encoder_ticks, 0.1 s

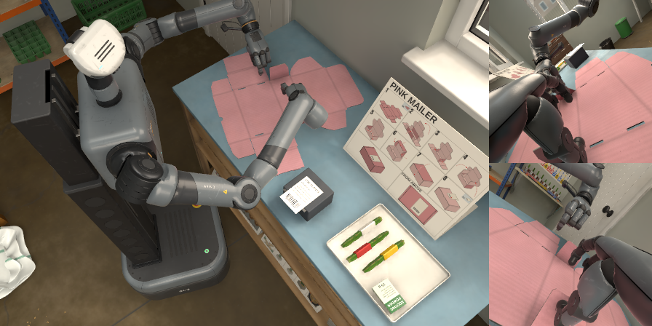R joints 51 15 -42 71 92 -58 -57, 587 142 65, -1 41 -91, -4 91 41, 39, tips 17 9 116, 27 84 117, 6 44 75, -13 40 67. L joints 13 58 -3 94 112 -82 -70, 517 309 86, 6 -33 -94, -16 93 -33, 39, tips 17 -9 115, 27 -84 117, 6 -44 75, -13 -40 67. Torso joints 567. Base. Camera 279 -788 1288, 6 51 -86, 97 -24 -7
2631,2222,1573,2857,3100,1392,1405,39,17,9,116,27,84,117,6,44,75,-13,40,67,2199,2709,2011,3114,3326,1120,1253,39,17,-9,115,27,-84,117,6,-44,75,-13,-40,67,567,0,0,2048

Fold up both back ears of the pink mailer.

2632,2271,1564,2920,3076,1364,1463,40,17,8,116,28,84,117,6,44,75,-13,41,67,2140,2730,2042,3161,3336,1124,1257,40,17,-8,115,27,-84,117,6,-44,75,-13,-40,67,567,0,0,2048
